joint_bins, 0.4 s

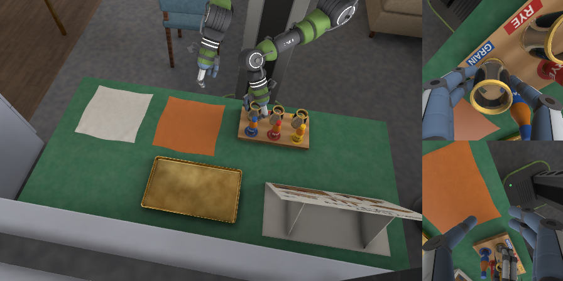R joints -4 -34 123 -18 -53 -151, 311 -233 151, 0 1 -100, -94 33 1, 50, tips 0 -34 145, 12 33 146, -12 33 147. L joints -52 2 79 -39 -87 -80, 368 -33 62, -1 -1 -100, 71 70 -1, 46, tips 0 32 145, 12 -32 146, -12 -30 147. Torso joints 828. Base. Camera 1058 -110 979, -50 -7 -86, -17 99 2

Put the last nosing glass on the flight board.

128 128 128 128 128 128 100 128 128 128 128 128 128 128 128 128 128 129 122 128 132 131 63 128 128 128 128 128 128 128 128 128 128 128 128 128
